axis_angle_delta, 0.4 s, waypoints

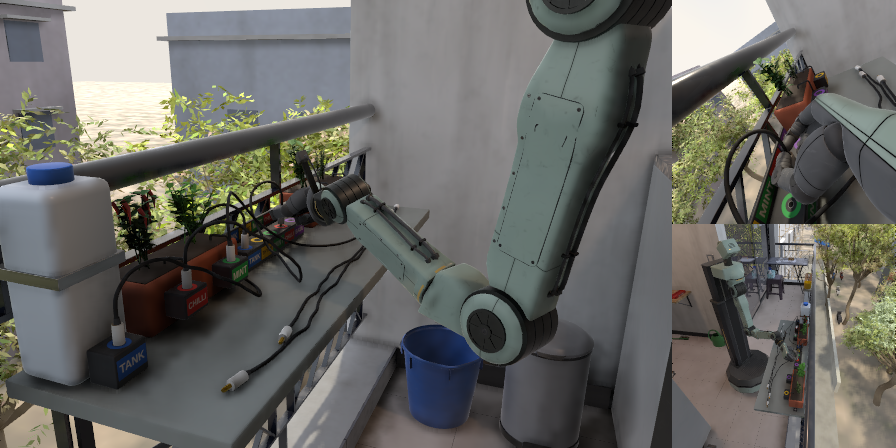R 715 -76 71, 85 30 -42, 34 -94 0, 0, tips 23 44 128, 25 66 129, 8 52 86, -13 49 76. Base. Camera -155 613 371, 68 -68 -28, -70 -71 0

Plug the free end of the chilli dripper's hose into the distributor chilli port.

position: 0.1 0.0 0.2; rotation: -0.65 -0.73 0.22 0.1; thumb: 0.2 1.6 -0.8; index: 0.2 -1.4 -0.7; middle: 0.0 0.1 -0.7; ring: 0.0 0.2 -0.6
base: 0.0 0.0 0.0
